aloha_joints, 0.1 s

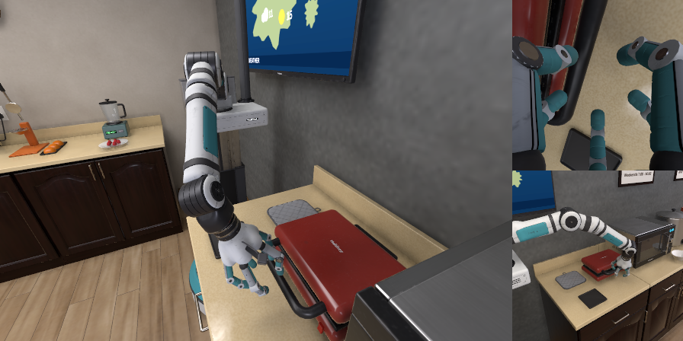R joints 16 71 55 32 57 93, 767 -84 1025, 14 42 -90, -58 -70 -42, 72, tips 0 -44 146, 42 -14 147, 26 35 146, -26 36 147, -42 -14 146. Torso joints 917. Camera 1127 -222 1492, -84 31 -45, 37 93 -5
[0.275, 1.244, 0.961, 0.557, 0.988, 1.629, 0.46, 0.000, -0.044, 0.146, 0.042, -0.014, 0.147, 0.026, 0.035, 0.146, -0.026, 0.036, 0.147, -0.042, -0.014, 0.146, 0.917]

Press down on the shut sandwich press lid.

[0.276, 1.270, 0.941, 0.559, 0.982, 1.626, 0.45, 0.000, -0.044, 0.146, 0.042, -0.014, 0.147, 0.026, 0.035, 0.146, -0.025, 0.035, 0.147, -0.042, -0.014, 0.146, 0.917]
